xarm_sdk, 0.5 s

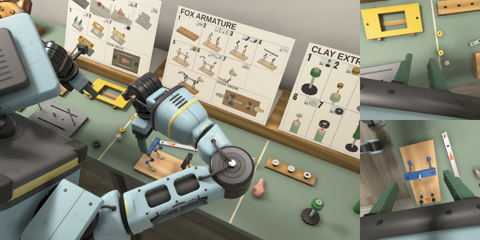R 421 -187 155, 0 2 -100, 100 2 0, 84. L 487 91 174, 39 -14 -91, -35 -94 -1, 30. Base. Camera -91 -595 991, 56 33 -76, 48 -87 -3
right.set_servo_cartesian([421.4, -187.5, 155.5, 179.8, -0.9, 91.3])
right.set_gripper_position(651)
left.set_servo_cartesian([487.0, 90.7, 173.6, -179.4, -24.2, -20.8])
left.set_gripper_position(230)
base.move(0.0, 0.0, 0.0)

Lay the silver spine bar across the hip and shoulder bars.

right.set_servo_cartesian([440.6, -193.4, 169.1, 180.2, -0.6, 93.5])
right.set_gripper_position(357)
left.set_servo_cartesian([487.0, 90.6, 173.4, -179.4, -24.2, -20.8])
base.move(0.0, -0.1, 0.0)
